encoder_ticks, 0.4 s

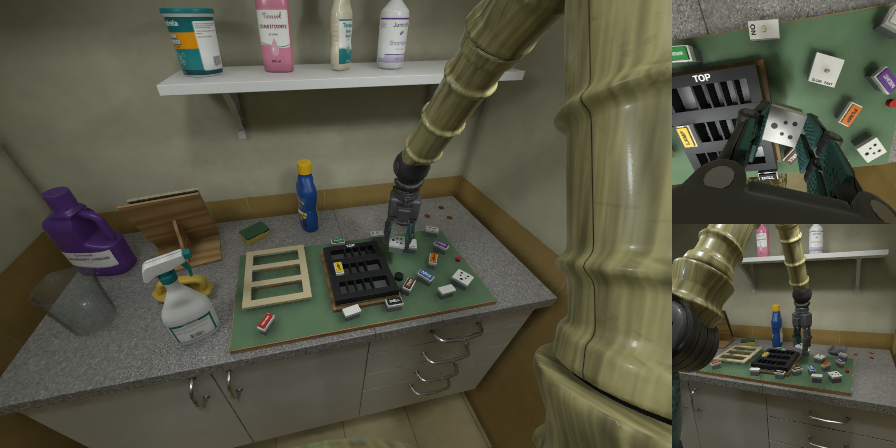R joints 146 11 -8 112 -8 -34 22, 673 -362 133, -1 1 -100, -48 -88 -1, 44. Torso joints 667. Base. Head -15 38. Camera 133 -23 658, 76 -21 -61, -27 -96 0
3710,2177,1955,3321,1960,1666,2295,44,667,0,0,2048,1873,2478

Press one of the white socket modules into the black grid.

3669,2002,1969,3286,2206,1645,2694,34,666,0,0,2048,1873,2478
